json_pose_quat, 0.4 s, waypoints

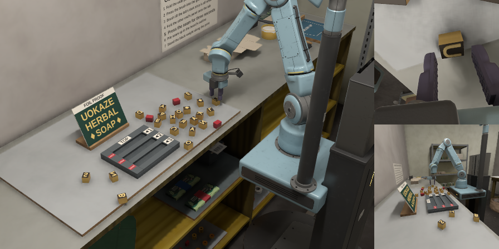R 420 7 55, -1 0 -100, 98 -19 -1, 37. Camera -496 1366 1064, 51 -64 -57, -78 -62 0
{"arm": {"position": [0.420, 0.007, 0.055], "rotation": [0.003, -0.771, -0.637, 0.002], "gripper": 0.037}}

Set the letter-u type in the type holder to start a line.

{"arm": {"position": [0.421, 0.005, 0.037]}}
